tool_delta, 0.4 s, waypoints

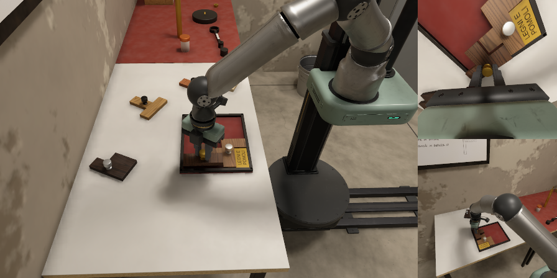R -10 661 592, 0 100 0, 85 0 -52, 23. Camera 719, 1 71 70, 100 -1 0

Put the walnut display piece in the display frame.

R500500509500500500489
